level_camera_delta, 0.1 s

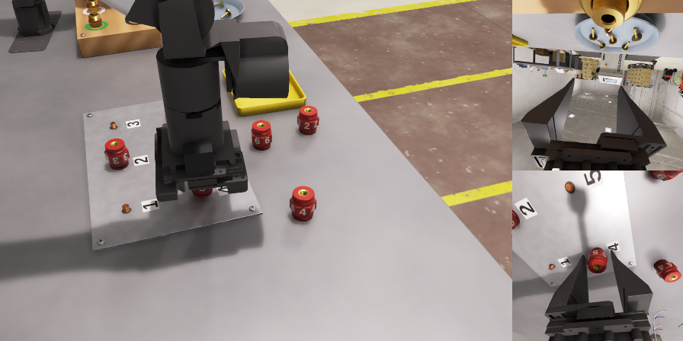R -76 409 492, 0 100 1, 99 0 15, 43. L -162 328 1043, 89 46 4, -2 -7 100, 75. Camera 435, -1 63 78, 100 2 0

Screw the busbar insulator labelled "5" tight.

R499500498500451499500 L500500500500500500500
